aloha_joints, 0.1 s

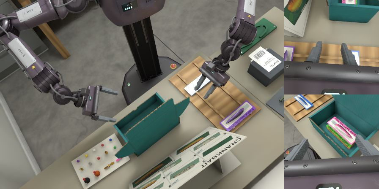R joints 38 93 -51 117 -36 30 -124, 449 -250 167, 29 73 -61, 93 -37 0, 110. L joints 45 53 -50 104 -62 -1 -129, 510 110 104, 22 -63 -74, -96 -29 -4, 44. Torso joints 760. Base. Camera 924 -131 1067, -47 1 -88, 34 92 -17
[0.793, 0.934, -0.866, 1.813, -1.078, -0.010, -2.248, 0.40, 0.664, 1.617, -0.896, 2.035, -0.628, 0.526, -2.163, 1.00, 0.760, 0.000, 0.000, 0.000]

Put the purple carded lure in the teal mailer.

[0.852, 0.913, -0.881, 1.629, -1.112, 0.071, -2.368, 0.40, 0.665, 1.617, -0.895, 2.034, -0.628, 0.526, -2.163, 1.00, 0.760, 0.000, 0.000, 0.000]
